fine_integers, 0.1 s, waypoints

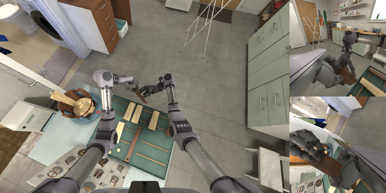R 486 25 177, -71 71 -4, 59 56 -58, 43, tips 15 18 124, 23 76 126, 5 76 125, -12 43 56, -28 40 51. L 508 61 234, -38 -45 -81, -72 69 -5, 9, tips 15 -36 123, 22 -60 125, 5 -60 125, -12 -41 57, -28 -39 52. Base. Head 0 69. Camera 216 -2 856, 36 0 -93, 0 -100 0
48619,2530,17694,-10372,-12306,-1285,4329,1459,1794,12401,2313,7636,12557,500,7608,12482,-1176,4270,5562,-2769,3994,5113,50764,6073,23426,9834,-23632,3789,902,1485,-3556,12334,2157,-5966,12488,500,-5951,12463,-1162,-4143,5714,-2750,-3911,5195,0,0,0,10,11998

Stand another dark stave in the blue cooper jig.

48436,2881,17729,-10374,-12300,-1283,2877,1600,3315,12167,2214,6884,12441,500,6932,12309,-1163,4250,5583,-2735,3951,5132,50606,6420,23376,9872,-23653,3687,0,1785,-5456,11534,2058,-4863,12073,500,-4951,11963,-1159,-4222,5555,-2750,-4011,5095,47,-243,-41,103,12000
